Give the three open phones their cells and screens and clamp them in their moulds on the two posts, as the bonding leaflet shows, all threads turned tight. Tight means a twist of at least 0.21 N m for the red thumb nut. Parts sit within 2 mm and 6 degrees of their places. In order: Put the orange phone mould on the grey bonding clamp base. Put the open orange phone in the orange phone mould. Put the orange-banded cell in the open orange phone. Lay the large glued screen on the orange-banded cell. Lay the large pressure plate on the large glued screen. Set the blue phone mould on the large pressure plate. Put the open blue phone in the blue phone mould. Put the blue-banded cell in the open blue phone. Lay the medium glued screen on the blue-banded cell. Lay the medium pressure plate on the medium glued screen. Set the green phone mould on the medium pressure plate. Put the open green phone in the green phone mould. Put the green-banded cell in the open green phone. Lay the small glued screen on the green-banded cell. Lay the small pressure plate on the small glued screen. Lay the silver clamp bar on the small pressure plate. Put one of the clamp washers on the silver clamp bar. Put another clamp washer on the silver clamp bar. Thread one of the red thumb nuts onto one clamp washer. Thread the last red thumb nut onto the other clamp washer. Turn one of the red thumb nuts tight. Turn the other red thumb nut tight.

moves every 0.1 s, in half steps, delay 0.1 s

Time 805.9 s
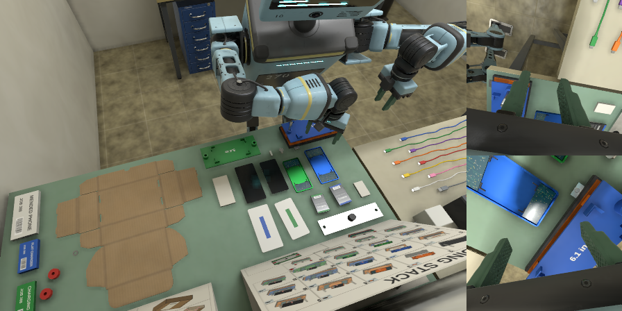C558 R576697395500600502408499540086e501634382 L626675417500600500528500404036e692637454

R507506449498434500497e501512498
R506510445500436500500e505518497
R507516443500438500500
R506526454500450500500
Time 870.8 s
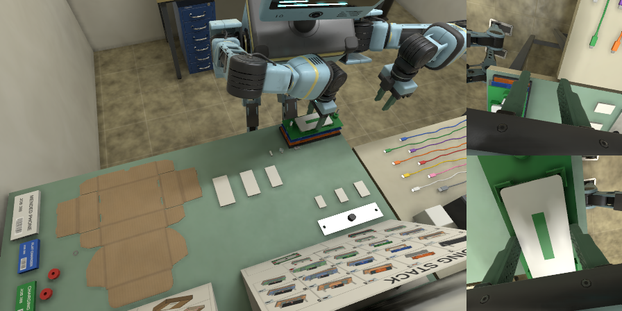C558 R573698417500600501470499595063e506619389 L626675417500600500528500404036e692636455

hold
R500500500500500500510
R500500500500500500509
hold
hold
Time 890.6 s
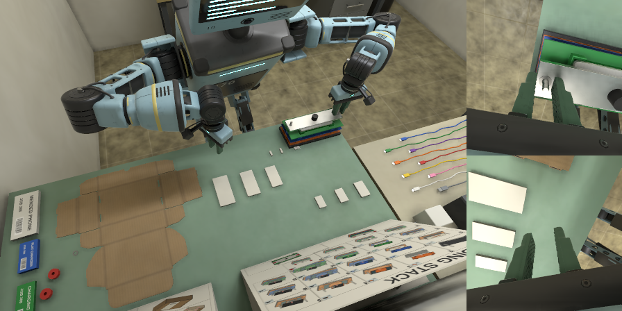C558 R483684376500600501428499569026e407626367 L596695424500600500404500471021e638651488

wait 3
R477502483 L500478500
R451504464500502500500 L502458500500500500511
R422506446500504500500 L501452496
R402508433500504500500e410536544 L506456490500500500526
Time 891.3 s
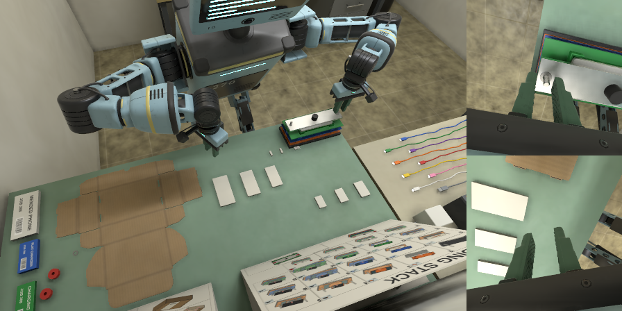C558 R478685372500600501428499570026e401629368 L596691424500600500404500471023e638649488

R394510426500506500500e409536552 L518470481
R394508426500506500500 L527484473500500500520
R396508426500506502500 L530496468
R394508424499508502500 L530500468500500500517
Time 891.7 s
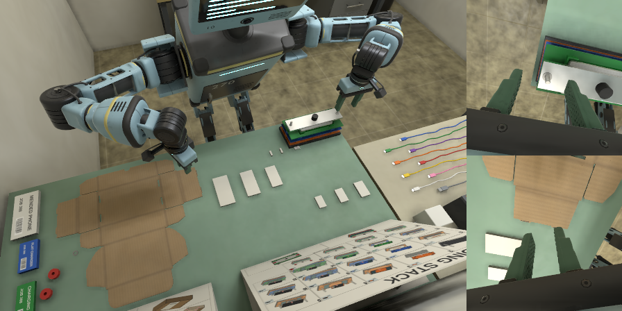C558 R456687357501600502431499573026e382637379 L599684420500600500404499471063e638648485

R394508424498508500500 L526500471
R394508424498508500500 L523500476
R394508424500508500500 L515500484
R394508424500508502500e488504517
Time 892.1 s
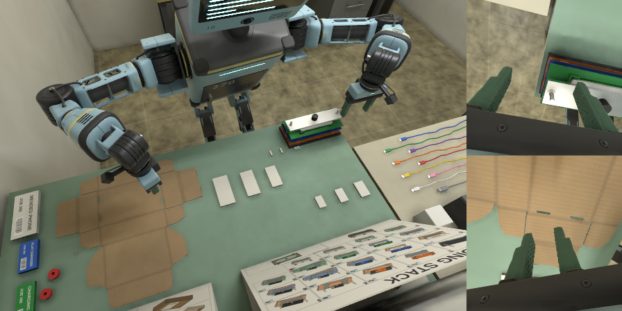C558 R432689341501600501436500577026e373645387 L605683414499600500404499471080e638648482

R396510424499506502500
R395508422498506500500
R395508422498508500500
R395508422498508500500
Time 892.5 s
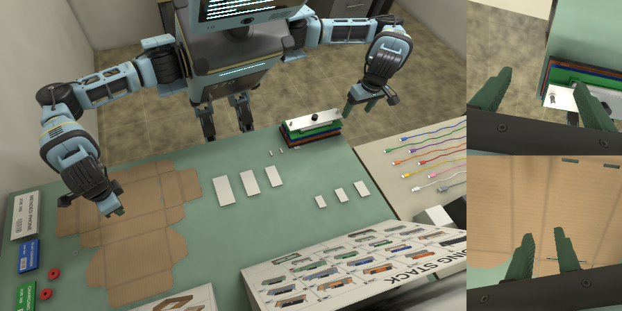C558 R409691324501600502440499580026e371646389 L606683413499600500404499471080e638648481

R400510425499506502500
R405514428499504502500
R417526435498504500500e541492457
R427540443498504500500
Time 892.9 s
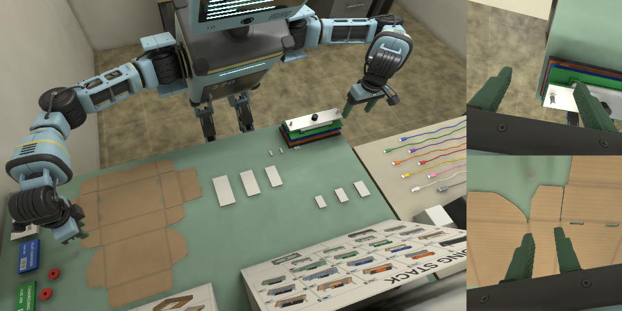C558 R386694309501600502444499583026e376645383 L606683413500600499404499471080e638648481

R447546457
R474554475
R495544489
R503522495
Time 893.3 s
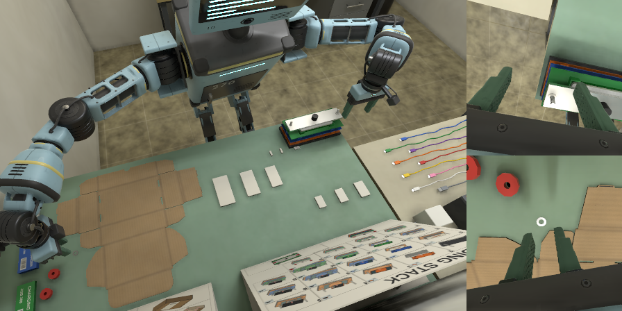C558 R374704300502600502446500584026e384647375 L606683413500600500404499471080e638648481

R501504498498502500500
hold
hold
R502500500
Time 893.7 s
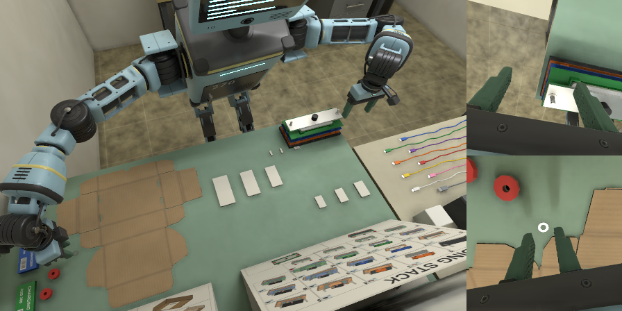C558 R374707300502600501446500584026e384648375 L606683413500600500404499471080e638648481

R502502500
R502520500
R504538501500498502500
R504542501
R502536500500500500500
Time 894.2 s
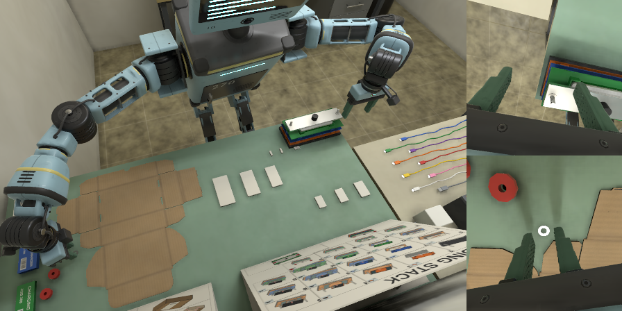C558 R375712300501600501446499584026e384650375 L606683413500600500404499471080e638648481

R500522500
hold
R500502500
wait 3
R500504500500500500486
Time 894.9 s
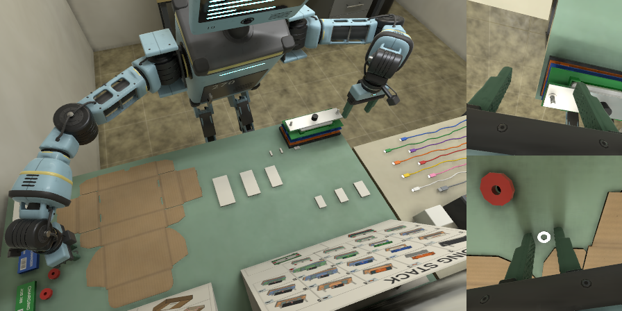C558 R375716300501600501446500584026e384652375 L606683413500600499404499471080e638648481

hold
hold
hold
R500502500
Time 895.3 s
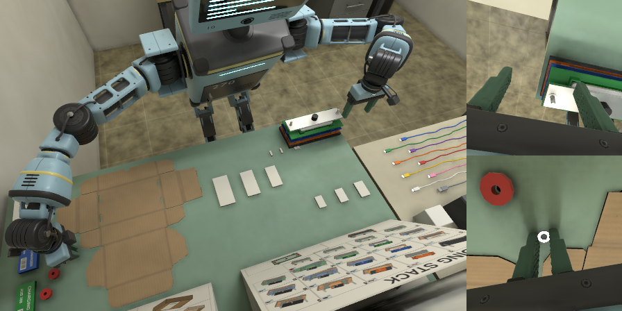C558 R375716300501600501446500584014e384652375 L606683413499600499404499471080e638648481

R500484500500500500497
R500460500
R500442500
R503434503
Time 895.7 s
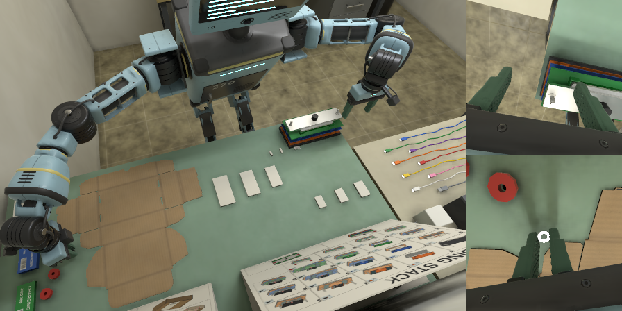C558 R375710300501600501446500584014e384650375 L606683413500600500404499471080e638648481

R524430515
R548428530
R570444545e464482537
R587464556e466488537
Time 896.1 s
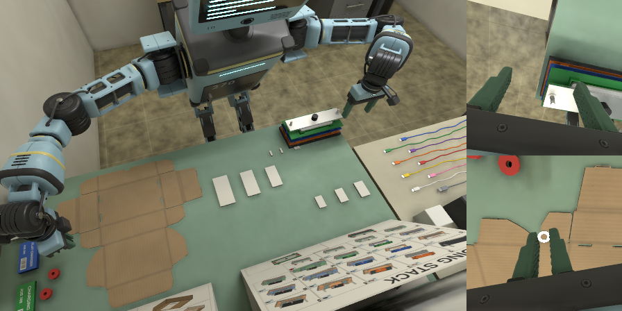C558 R382695304501600500446500584014e380645379 L606683413500600500404499471080e638648481

R599480561 Le502496501
R606490566
R609494569 L500500500
R609496569
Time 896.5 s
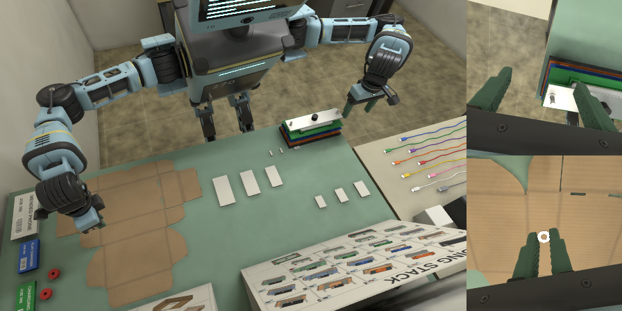C558 R404691318500600500446500584014e373644387 L606683413499600500404499471080e638647481

R609496569
R609498569
R611498569
R611496569e529480473
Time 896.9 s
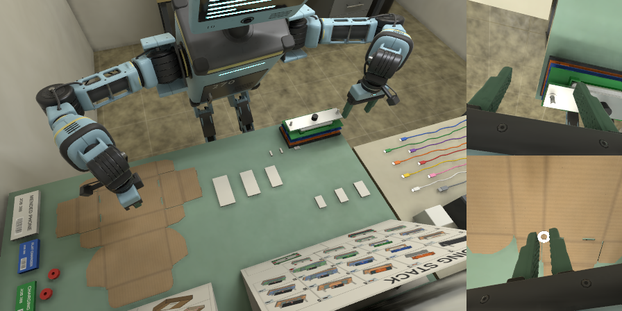C558 R427689333500600500446500584014e373644387 L606684413500600500404499471080e638647481

R611496569e535476467
R610496567e543472463
R611498569
R611496569
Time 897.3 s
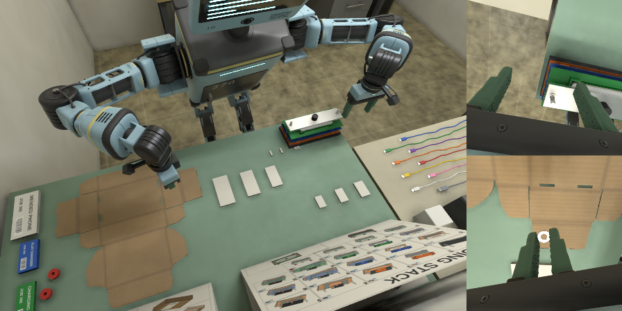C558 R451688348500600500446500584014e380639380 L606684413500600500404499471080e638648481

R611496569
R609496569e584460456
R608496567e593458460
R610494567e602464462
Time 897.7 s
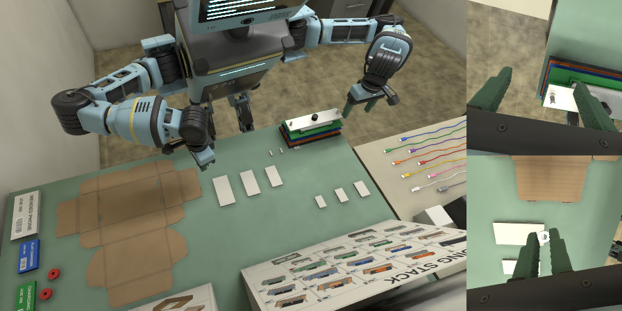C558 R475687362499600501446499584014e396632370 L606683413500600500404499471080e638648481

R611496569e612468468
R609496569e618468476
R608494567e622472486
R608494567e624476496
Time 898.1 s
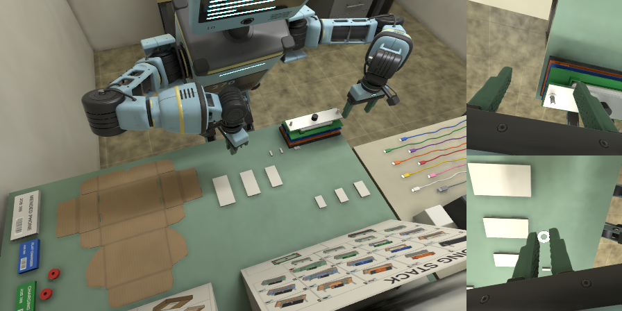C558 R498686377499600501446499584014e421624363 L606683413500600500404499471080e638648481

R608496567e627480505
R608494567e623484514
R608496567e621486525
R608496567
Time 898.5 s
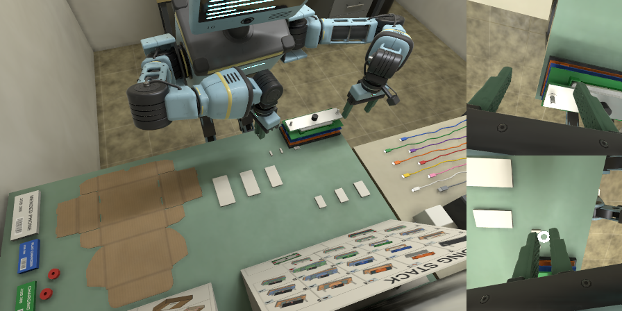C558 R522684392499600501446499584014e448619364 L606684413500600500404499471080e638648481

R606498566
R604506566
R582516551
R552524531
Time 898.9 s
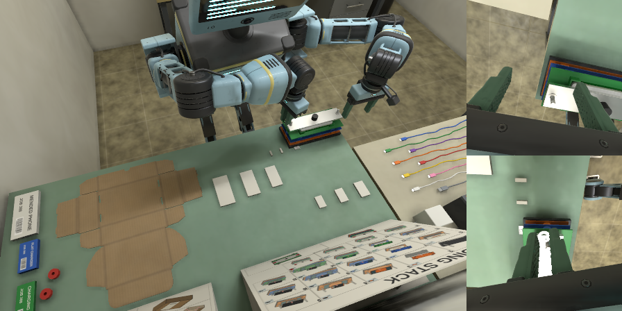C558 R545685406499600501446498584014e474619373 L606684413500600500404499471080e638648481

R526520513
R507510503
R500502500
hold
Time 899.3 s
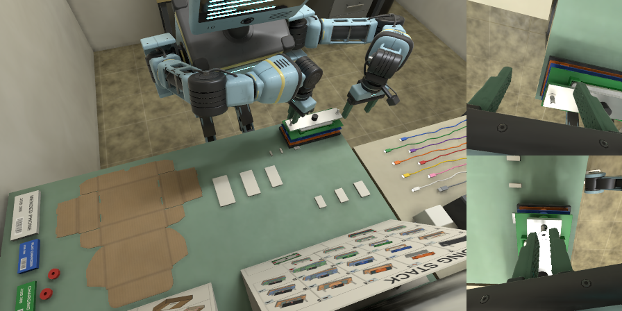C558 R550688409499600501446499584014e482622376 L606684413500600500404499471080e638648481

hold
R500504498
R500512498
R500520500
R500524502e504504501
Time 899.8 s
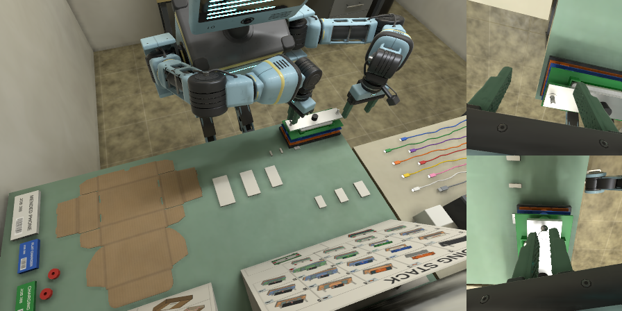C558 R550690409500600501446499584014e482622376 L606684413500600500404499471080e638648481

R500522500
R500518500
R500512500
hold
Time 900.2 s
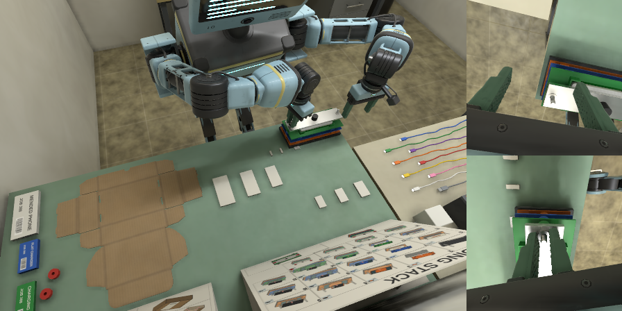C558 R550694409500600501446499584014e483624376 L606684413500600500404499471080e638648481

hold
R500500500500500500507
hold
hold
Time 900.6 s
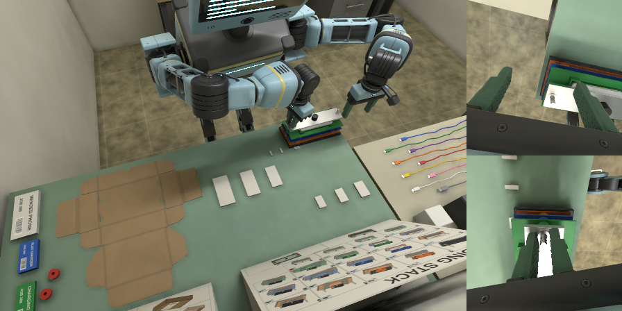C558 R550695409500600501446499584021e483624376 L606684413500600500404499471080e638648481

hold
R503502495
R504502493
hold
hold
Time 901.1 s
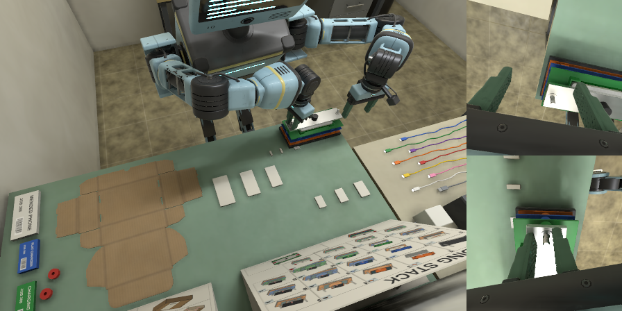C558 R551695408500600501446499584021e483624376 L606684413500600500404499471080e638648481

R498500500
R497500503
hold
hold
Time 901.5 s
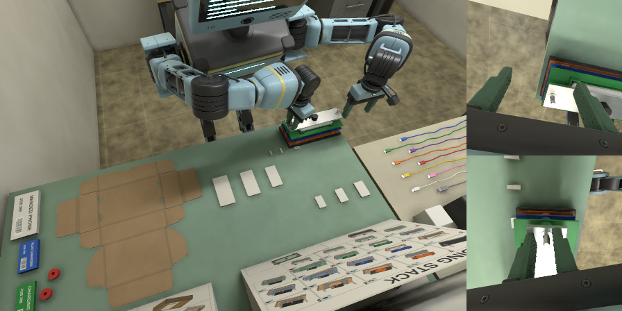C558 R550695409500600501446499584021e483624376 L606684413500600500404499471080e638648481

hold
R500472500
R500442500
R500434500
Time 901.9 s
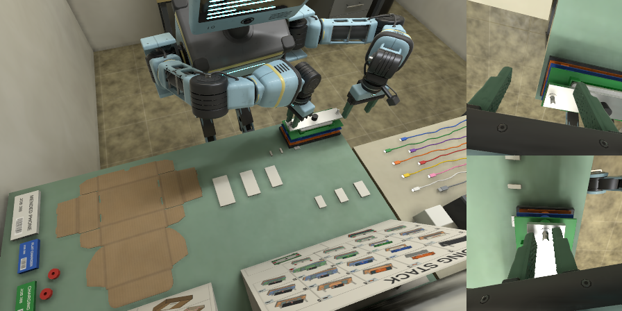C558 R550691409500600501446499584021e483623376 L606684413499600500404499471080e638648481

R500444500
R500466500
hold
hold
